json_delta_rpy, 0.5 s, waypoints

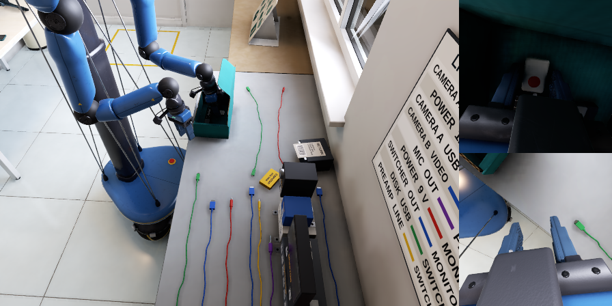R 362 -105 848, 21 0 -98, 92 -34 20, 43. L 398 165 760, 25 6 -97, 24 -97 0, 47. Base. Camera 805 -862 1720, -21 62 -75, 94 33 1

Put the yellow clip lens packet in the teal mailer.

{"right": {"position": {"x": 78.1, "y": -63.6, "z": -2.8}, "rotation": {"roll": 9.5, "pitch": 3.7, "yaw": -9.5}, "grip": 0.78}, "left": {"position": {"x": -5.6, "y": 0.8, "z": 74.6}, "rotation": {"roll": -0.1, "pitch": -0.1, "yaw": 0.0}}, "base": {"forward": 0.1, "left": 0.0, "turn_left": 0.0}}
